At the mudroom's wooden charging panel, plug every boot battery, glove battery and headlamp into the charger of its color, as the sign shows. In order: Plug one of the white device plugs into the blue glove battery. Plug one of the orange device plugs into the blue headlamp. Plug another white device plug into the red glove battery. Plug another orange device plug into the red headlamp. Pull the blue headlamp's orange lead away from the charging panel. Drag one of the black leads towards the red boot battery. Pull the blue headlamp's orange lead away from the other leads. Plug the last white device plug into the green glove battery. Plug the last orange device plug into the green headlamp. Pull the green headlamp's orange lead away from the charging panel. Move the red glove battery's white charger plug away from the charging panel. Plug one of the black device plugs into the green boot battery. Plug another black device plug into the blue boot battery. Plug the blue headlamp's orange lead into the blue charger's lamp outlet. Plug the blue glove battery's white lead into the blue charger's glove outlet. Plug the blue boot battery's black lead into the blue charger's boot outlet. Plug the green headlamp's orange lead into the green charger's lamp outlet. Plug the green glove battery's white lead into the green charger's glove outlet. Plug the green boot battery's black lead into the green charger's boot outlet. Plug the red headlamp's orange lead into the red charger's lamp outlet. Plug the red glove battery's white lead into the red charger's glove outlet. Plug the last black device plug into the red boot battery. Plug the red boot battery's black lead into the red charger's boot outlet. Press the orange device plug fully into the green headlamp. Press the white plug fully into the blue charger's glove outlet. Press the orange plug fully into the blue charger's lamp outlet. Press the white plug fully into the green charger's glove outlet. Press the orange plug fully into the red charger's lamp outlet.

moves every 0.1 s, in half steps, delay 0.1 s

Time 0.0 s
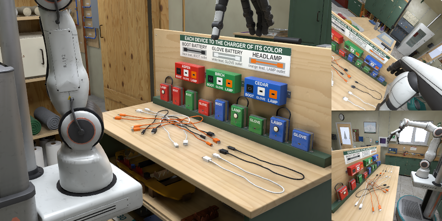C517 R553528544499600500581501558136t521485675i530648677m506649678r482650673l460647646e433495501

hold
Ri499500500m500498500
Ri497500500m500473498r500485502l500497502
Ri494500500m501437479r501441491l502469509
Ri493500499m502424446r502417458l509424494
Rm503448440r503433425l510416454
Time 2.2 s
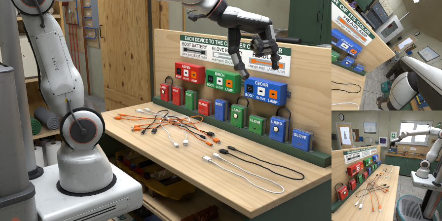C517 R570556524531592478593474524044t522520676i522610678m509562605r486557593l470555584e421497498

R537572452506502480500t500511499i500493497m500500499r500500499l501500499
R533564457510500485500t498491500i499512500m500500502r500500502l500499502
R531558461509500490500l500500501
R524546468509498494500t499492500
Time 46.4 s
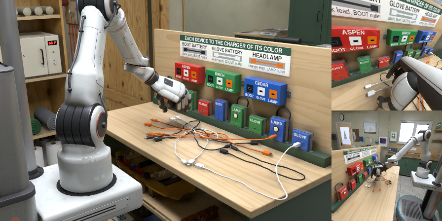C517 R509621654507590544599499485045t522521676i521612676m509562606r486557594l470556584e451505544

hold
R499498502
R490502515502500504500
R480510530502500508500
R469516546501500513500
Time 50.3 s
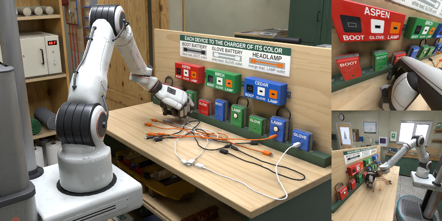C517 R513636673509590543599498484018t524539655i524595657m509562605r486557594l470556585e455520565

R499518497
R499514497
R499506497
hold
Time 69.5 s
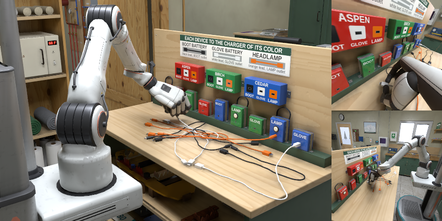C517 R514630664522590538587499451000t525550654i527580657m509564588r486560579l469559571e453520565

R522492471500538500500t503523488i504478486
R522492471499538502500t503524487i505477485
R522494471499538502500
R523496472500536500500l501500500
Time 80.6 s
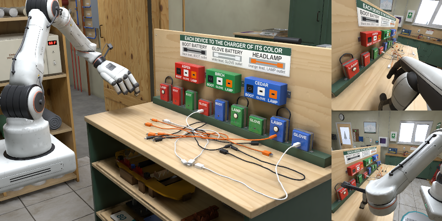C517 R459614696536590526573490432041t521523672i521609673m509562605r486557594l470555585e390508610

R529500469496464499500t501498502i500504502
R530502467497464501500t501500500
R534502465497462501500t500500499
R534502465497462501500
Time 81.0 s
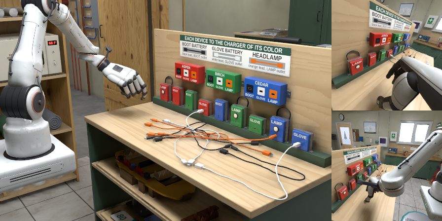C517 R465615690527591532589489456044t522521676i521612676m509562605r486557594l470555585e391502598

R536502464499464502500t500499500
R537502463501464503500
R540502459501464503500
R541502458502464504500
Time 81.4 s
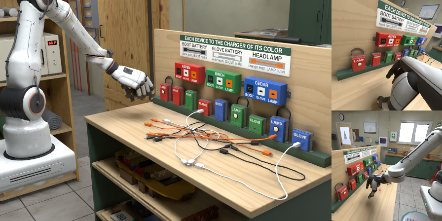C517 R472616684515592537598491483045t522520675i521612676m509562605r486557594l470555585e392498587

R542504459501464506500
R544504457501464506500
R545502458502464504500
R545502458504464505500
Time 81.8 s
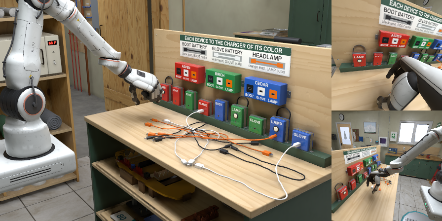C517 R480618675500592540599495511045t522520675i521612676m509562605r486557594l470555585e395497580

R545502458504464505500
R544500460502464504500
R543500461502464504500
R542504463502464504500
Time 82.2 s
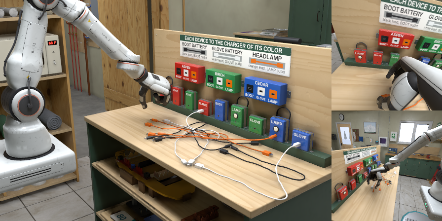C517 R488619667485591539593498538045t522520675i521612676m509562605r486557594l470555585e403499579

R540504466502464504500
R536502469502464504500
R533502469503464502500
R532504471502464501500
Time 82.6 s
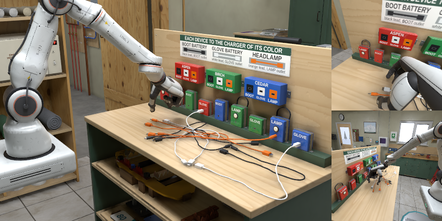C517 R496620659472590534578501562045t522520675i521612676m509562605r486557594l470555585e416504579

R528504473500466500500
R517502482500480500500
hold
hold
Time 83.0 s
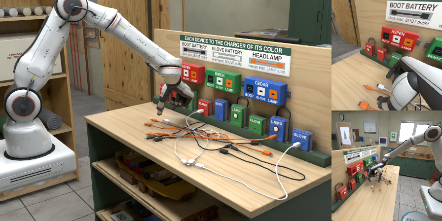C517 R500621655466590528565501576045t522520675i521612676m509562605r486557594l470555585e424508579

R498498499
hold
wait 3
R497498501
hold
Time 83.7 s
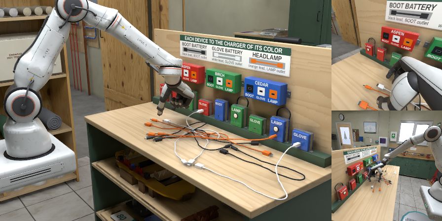C517 R500621655466590529565501576045t522520675i521612676m509562605r486557594l470555585e423507579

hold
hold
R487504515504498498500
R474510531509498494500
R463518547511500491500
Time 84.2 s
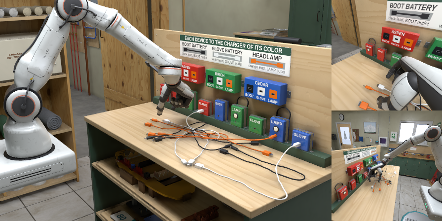C517 R499622657467589530564498576045t522520675i521612676m509562605r486557594l470555585e423507580

R459520554512500489500
R460526552512500489500
R468530541511500491500
R481532521
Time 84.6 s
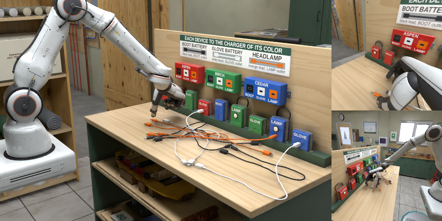C517 R491627669474589537564487576045t522520675i521612676m509562605r486557594l470555585e422508584

R496528507
R507516507
R513504516
R519498522
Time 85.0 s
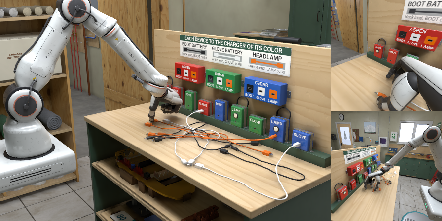C517 R491633672474589539563485576045t522520675i521612676m509562605r486557594l470555585e425510586

R517496521t500501499i500497495
R509480511i501492484
R503468499t500500501i502489481
R502478487499500502500i502490487
